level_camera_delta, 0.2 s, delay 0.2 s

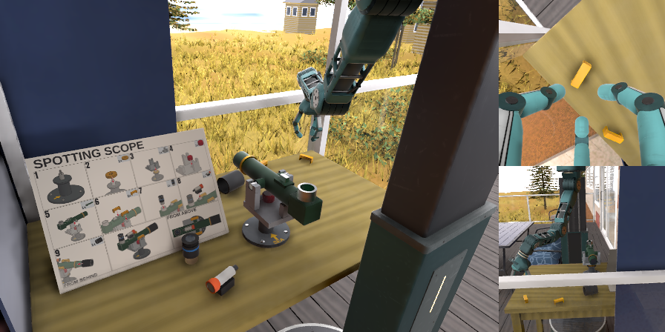R 252 471 1201, 0 100 0, -57 0 -82, 47, tips 0 -32 152, 27 16 152, -27 16 153. Base. Camera 589, 2 46 89, 100 -4 0

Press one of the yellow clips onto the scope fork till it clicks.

R500536500500500500501i500500500m500501500 B500500500
